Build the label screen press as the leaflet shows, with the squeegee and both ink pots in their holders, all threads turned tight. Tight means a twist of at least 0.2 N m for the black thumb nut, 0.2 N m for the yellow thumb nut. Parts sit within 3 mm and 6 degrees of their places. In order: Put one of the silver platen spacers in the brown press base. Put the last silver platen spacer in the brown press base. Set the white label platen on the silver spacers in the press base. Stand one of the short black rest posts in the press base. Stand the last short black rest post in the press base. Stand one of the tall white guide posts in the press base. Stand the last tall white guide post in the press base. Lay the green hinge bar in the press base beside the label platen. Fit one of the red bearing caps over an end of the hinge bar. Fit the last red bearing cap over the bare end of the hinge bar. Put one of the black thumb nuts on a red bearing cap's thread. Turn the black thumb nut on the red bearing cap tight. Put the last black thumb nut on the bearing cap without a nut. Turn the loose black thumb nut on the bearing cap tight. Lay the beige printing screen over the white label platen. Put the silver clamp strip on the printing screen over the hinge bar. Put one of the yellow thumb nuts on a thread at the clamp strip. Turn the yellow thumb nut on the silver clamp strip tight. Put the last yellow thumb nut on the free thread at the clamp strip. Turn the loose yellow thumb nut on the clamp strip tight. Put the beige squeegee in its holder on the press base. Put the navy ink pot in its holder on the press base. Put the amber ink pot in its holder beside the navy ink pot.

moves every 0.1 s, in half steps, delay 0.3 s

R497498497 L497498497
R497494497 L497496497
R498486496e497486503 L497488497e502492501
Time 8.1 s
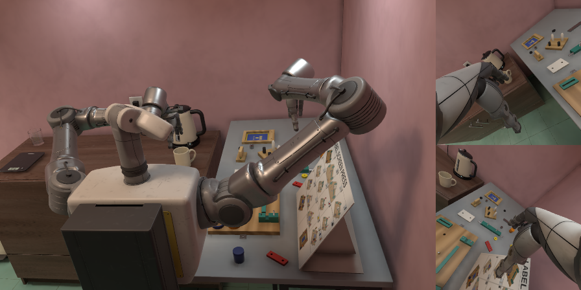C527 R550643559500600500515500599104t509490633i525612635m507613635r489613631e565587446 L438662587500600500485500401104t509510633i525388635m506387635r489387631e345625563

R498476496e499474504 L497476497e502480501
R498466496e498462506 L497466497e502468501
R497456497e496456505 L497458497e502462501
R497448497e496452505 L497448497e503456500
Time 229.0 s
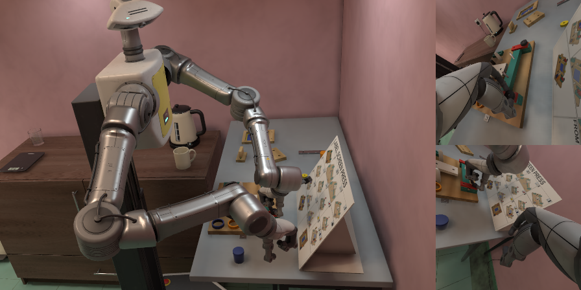C527 R518694449500600500577500564017t516527622i517575623m507547580r489543571e415632414 L525717526500600501557501418011t517467622i518429624m507452568r489453560e508628575

L499496504498386499500m500501505r500502505
L498496506497386500500t500502500i500499500m500502508r500503507e528516628
L496496505497386500500m500502508r500503507
L496498505496392499500m500500506r500501506
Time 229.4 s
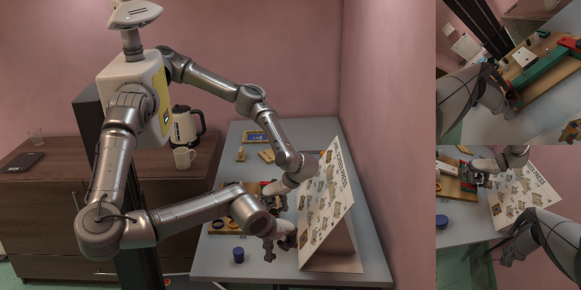C527 R518694449500600500577500564017t516527622i517575623m507547580r489543571e415632414 L525716526501600501599500488015t516470622i518427623m507452568r489453560e514631590

L495500503496402499500m500499504e505502599
L495500503497416500500m500499503
L496498502498426499500r500500501
L497498503497434497500e483528553
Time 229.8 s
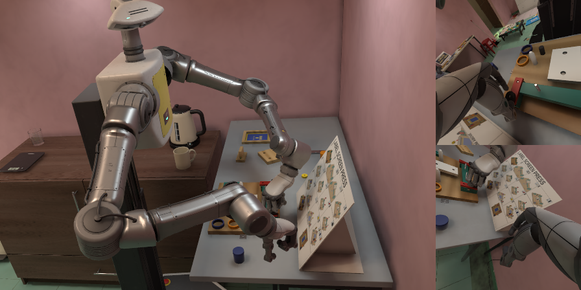C527 R518694449500600500577500564017t516527622i517575623m507547580r489543571e415632414 L525716527500600502574498567016t516472622i518426623m507454577r489457569e519633617

L497498503496436499500
L496498505497426497500
L496498505498412496500
L496498505498400496500
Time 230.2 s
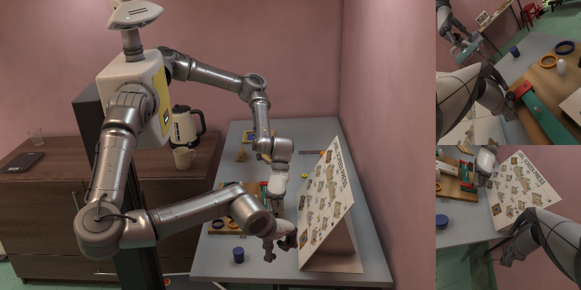C527 R518694449500600500577500564017t516527622i517575623m507547580r489543571e415632414 L525716527500600502525498597016t516472622i518426623m507453580r489456571e518634631

L495498503498390496500
L493498499500386497500
L493500499501386496500
L493502499501386496500
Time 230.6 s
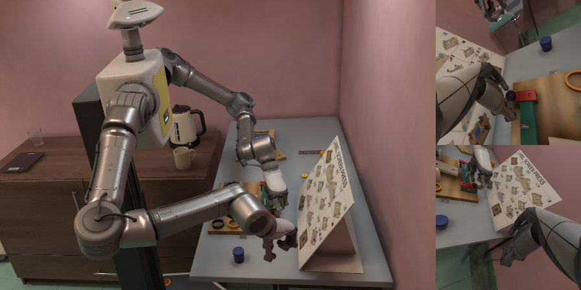C527 R518694449500600500577500564017t516527622i517575623m507547580r489543571e415632414 L525716528499600501462499593016t516472622i518426623m507453580r489456571e503657638

L493502499501384496500e420546379
L494504498503386497500e463508380
L497504497504396498500e506478397
L498500499505438497500e519476438
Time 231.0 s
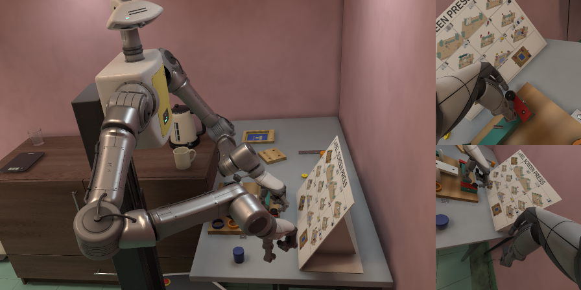C527 R518694449500600500577500564017t516527622i517575623m507547580r489543571e416632414 L525716528498600499405498532016t516472622i518426623m507453580r489456571e480678621

hold
L497496503501498498500
hold
hold
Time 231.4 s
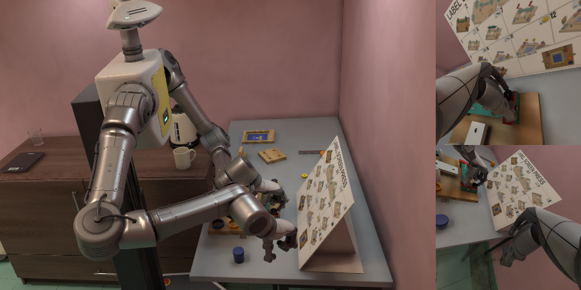C527 R518694449500600500577500564017t516527622i517575623m507547580r489543571e416632414 L524718527499600500407499463016t516472622i518426623m507453580r489456571e476678602

hold
Lt500497500i500503500
Lt501493501i501506501
Lt501491501i501509501
